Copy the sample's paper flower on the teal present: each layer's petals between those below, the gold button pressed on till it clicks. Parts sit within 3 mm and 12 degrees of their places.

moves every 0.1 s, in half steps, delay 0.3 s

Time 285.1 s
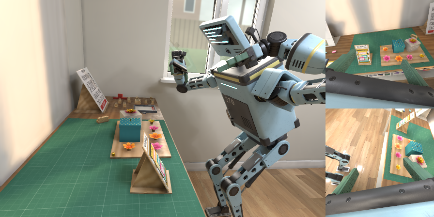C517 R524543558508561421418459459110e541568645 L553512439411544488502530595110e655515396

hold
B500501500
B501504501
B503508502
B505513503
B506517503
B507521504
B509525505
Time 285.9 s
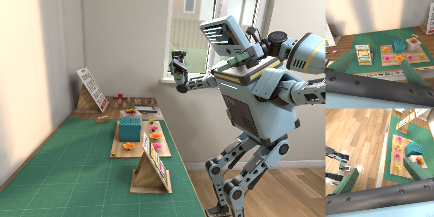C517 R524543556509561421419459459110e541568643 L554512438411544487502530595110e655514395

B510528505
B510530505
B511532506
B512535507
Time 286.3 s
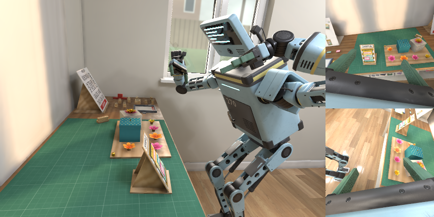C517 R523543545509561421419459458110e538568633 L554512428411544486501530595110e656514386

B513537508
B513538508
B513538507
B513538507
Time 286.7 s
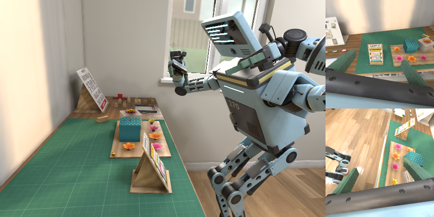C517 R522543529511561421420459457110e536568617 L555512412412544485499530595110e657514371

B513538507
B513537508
B513536507
B512534507
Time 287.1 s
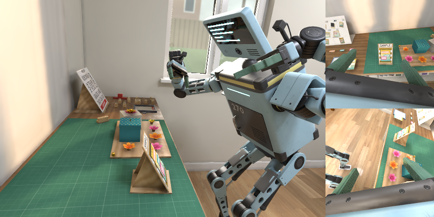C517 R521543509513561422421459455110e532568597 L556512392412544483497530595110e660515354

B511532506
B510530506
B509527505
B508524505
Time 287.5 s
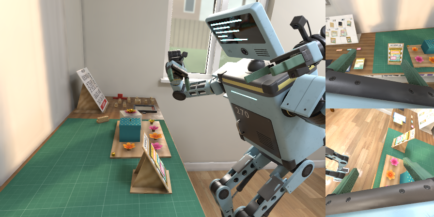C517 R520543487515561422422459453110e529568574 L558512372412544481494530595110e663515335

B507520504
B506516503
B504512502
B502508502
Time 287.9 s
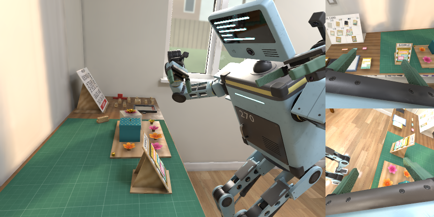C517 R520543475516561422423459452110e528568564 L560512360413544480493530595110e665515327

hold
hold
hold
hold
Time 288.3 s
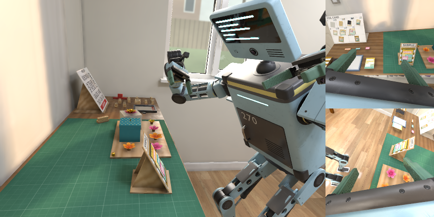C517 R520543468516561423423459451110e528568558 L561512354413544479492530595110e666515321

hold
R494510492501506498500
R485522484504512495500
R475534474507522492500
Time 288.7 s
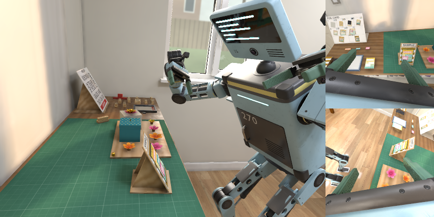C517 R520543468516561422423459451110e528568557 L561512354413544479492530595110e666515321

R471540468508530490500
R471542468508534488500
R472538471508534488500
R475534474508534488500
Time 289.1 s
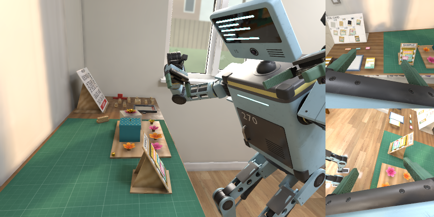C517 R517547465511563423418463457110e528569557 L561512354413544479492530595110e666515321

R475534474511536487500
R476532477511536487500
R476532477510534489497
R478530477508534488500
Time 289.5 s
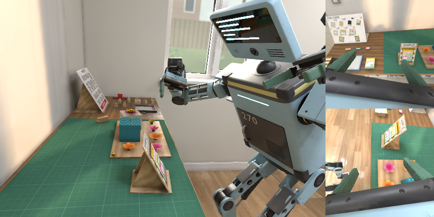C517 R511556459498567426406473477110e527570555 L561512354413544479492530595110e666514321

R478530479508536488497
R478530479510536489500
R480530480510534489497
R480530480509534486500
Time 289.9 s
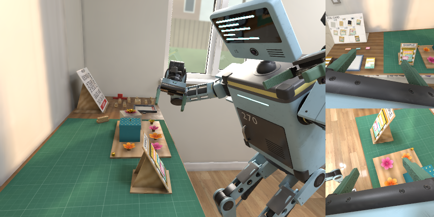C517 R506563454487573433401483501107e524570550 L561512354413544479492530595110e666514321

R480532480509534486496
R480534480510534489500
R480534480510534489497
R480536480510534489500
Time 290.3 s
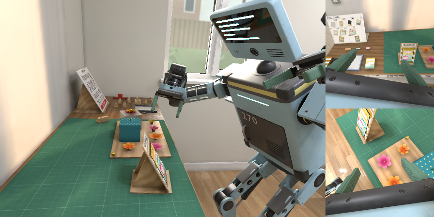C517 R501569450477579443404491526101e520570542 L561512354413544479492530595110e666514321

R480540480510534489496
R480544480508534488500
R480548480509534486495
R480554480508534488500
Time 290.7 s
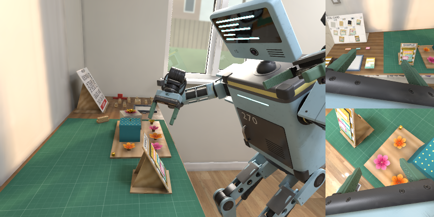C517 R497577446472585456413497549094e518571533 L561512354413544479492530595110e666514321

R482556479508530490500
R487548483506518494500e499504480
R491532490e496494499
R494514498e498494506
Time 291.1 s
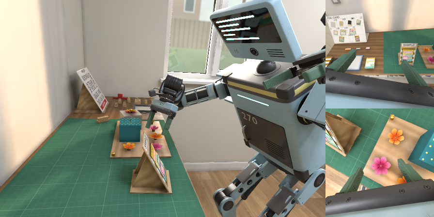C517 R492587441471591469428500569085e517574524 L561512354413544479492530595110e666514321

R498504499
hold
hold
R508512503
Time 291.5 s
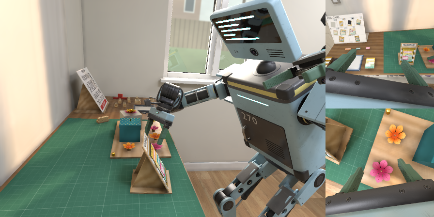C517 R490595439471592475434500575085e517574522 L561512354413544479492530595110e666515321

R514526507
R514534509
R509532505498498499494
R503524503
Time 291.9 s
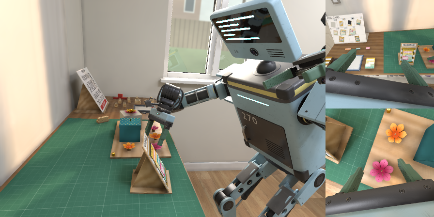C517 R491597439471592474434500575085e517574522 L561512354413544479492530595110e666515321

R501516503500500500500
hold
hold
R501500498500500500489
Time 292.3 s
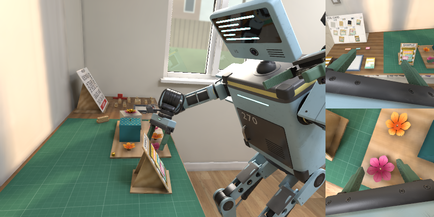C517 R492603441471592474433500574079e519578525 L561512354413544479492530595110e666515321

hold
R498498499
R500490500
R499480502
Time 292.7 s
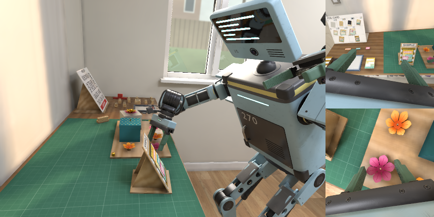C517 R493603441471592474433500574069e519578526 L561512354413544479492530595110e666515321

R491462507
R479444518
R467428528500502500500
R458420536500504500500
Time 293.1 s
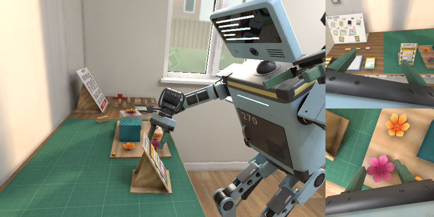C517 R492600441471592474433500574069e519577525 L561512354413544479492530595110e666515321

R446428544500504500500
R434442553500504500500
R426464559500504500500
R423482562500504500500
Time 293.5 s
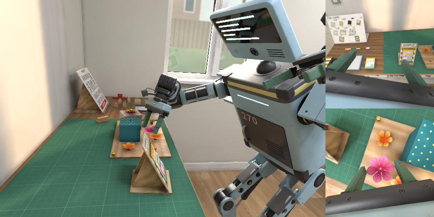C517 R483583449470592474435500576069e515567528 L561512354413544479492530595110e666515321

R429498557
R440506549500502500500
R458506534
R474504520
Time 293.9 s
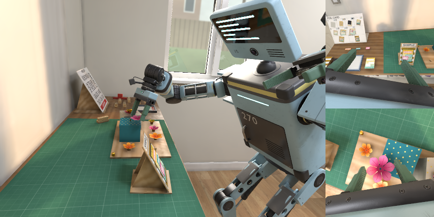C517 R469578460470592475437500577069e515563533 L561512354413544479492530595110e666515321

R488502509
hold
hold
hold
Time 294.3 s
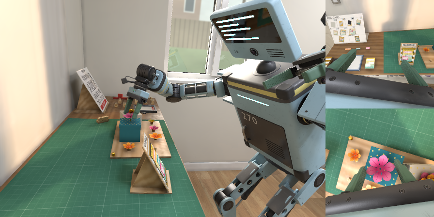C517 R461579467470592475437500578069e516562537 L561512354413544479492530595110e666515321

R500506500500502500500
R501510503
R501510503
R499510502
R500518500
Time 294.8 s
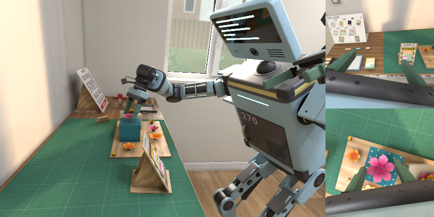C517 R461580467470592475438500578069e516562537 L561512354413544479492530595110e666515321

R500522500
R500516500
R500508500500500500509
hold
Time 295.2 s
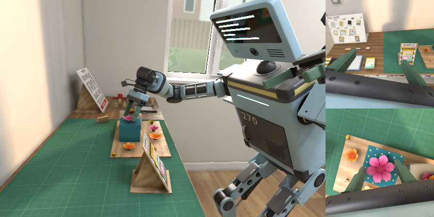C517 R461584467470592476438500578069e517564538 L561512354413544479492530595110e666515321

hold
hold
hold
hold
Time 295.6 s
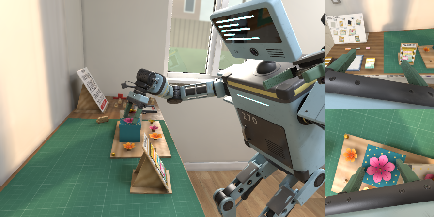C517 R461585467470592476438500578078e517565538 L561512354413544479492530595110e666515321

R499488497
R501476492500500500497
R505468468500506500500
R509468439499512502500
R511484415501520503500
R511504404501526503497
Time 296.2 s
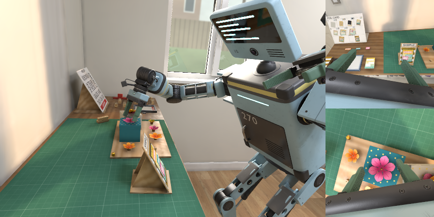C517 R461581466470592476438500579075e516563537 L561512354413544479492530595110e666515321

R512530407499530502500
R510550419497530503500
R508564443499524504500
R504566470499516502500
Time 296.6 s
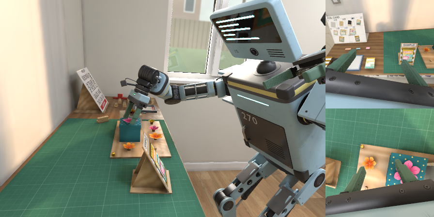C517 R463580447465592481452500588072e512561522 L561512354413544479492530595110e666514321

R500550487499508502500
R499532496
R501514498
R502506501500500500500
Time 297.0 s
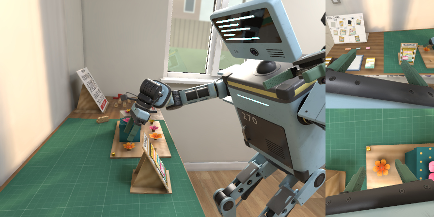C517 R464593437461591486466500594072e513567511 L561512354413544479492530595110e666514321

hold
hold
R501510503
R501520503
R501526503
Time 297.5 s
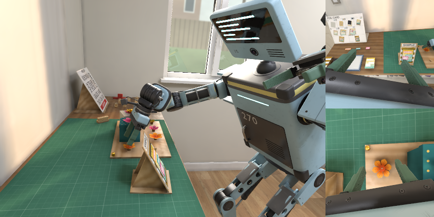C517 R464596437460591486466500594072e514569511 L561512354413544479492530595110e666515321

R499524502498500499494
R501520503
R500512500500500500500
R500504500
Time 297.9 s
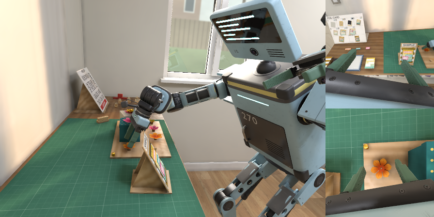C517 R464599437460591486466500594072e515571512 L561512354413544479492530595110e666515321

hold
R500500500500500500488
hold
R500498500
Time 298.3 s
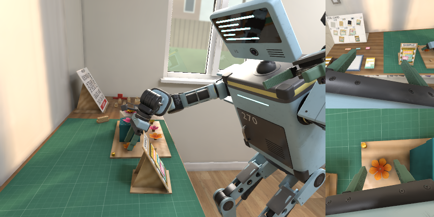C517 R465602437460591486466500594066e515572512 L561512354413544479492530595110e666515321

R500490500
R499480502
R500458506500502500500
R498438516500506500500
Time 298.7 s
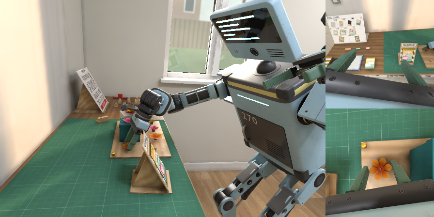C517 R465602437460591486466500594055e515572512 L561512354413544479492530595110e666515321

R494420534500510500500
R492414552500514500500
R488428574500516500500e489454549
R486450593501518498500e495464566
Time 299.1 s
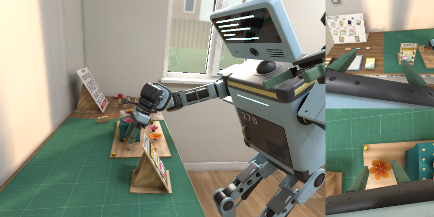C517 R464594439460591486468500595055e514568513 L561512354413544479492530595110e666515321

R485476595501516498500
R488494583500510500500
R491502561500506500500
R494502536
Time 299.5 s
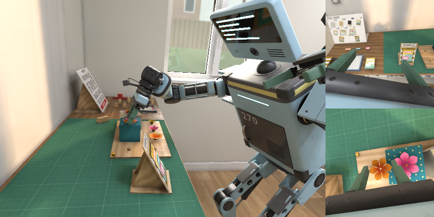C517 R462578454458591491480500598055e512560523 L561512354413544479492530595110e666515321

R497502516
hold
hold
hold
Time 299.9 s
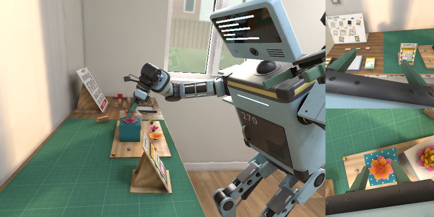C517 R460577468458591493485501599055e514560533 L561512354413544479492530595110e666515321

R501506498502502501500
R501510496
R501514496
R500514500
R500516500
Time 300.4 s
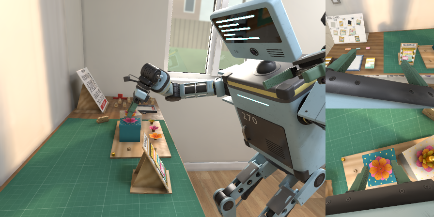C517 R460578468458591494485500599055e514560533 L561512354413544479492530595110e666515321

R500518500
R500514500
R499508502498500499509
hold
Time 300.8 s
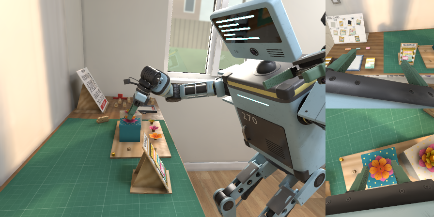C517 R460581468458591494486500599055e515561533 L561512354413544479492530595110e666515321

R500500500500500500500
R501500498
hold
hold
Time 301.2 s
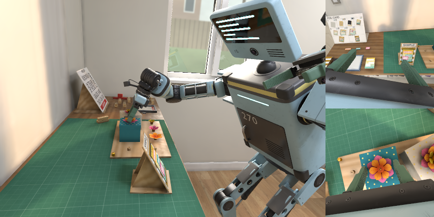C517 R460583468458591494486500599064e515563534 L561512354413544479492530595110e666515321

hold
R502488505
R506476513500500500497
R518472540500494500500
R533480569501488498495
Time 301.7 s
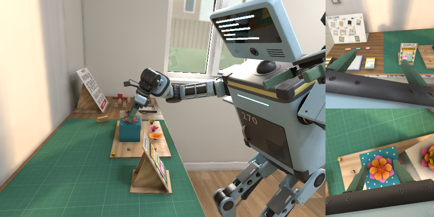C517 R460583468458591494486500599064e515563534 L561512354413544479492530595110e666515321

R541496589501484498500
R544512596501478496500
R546526597501474496500
R545534595501474496500
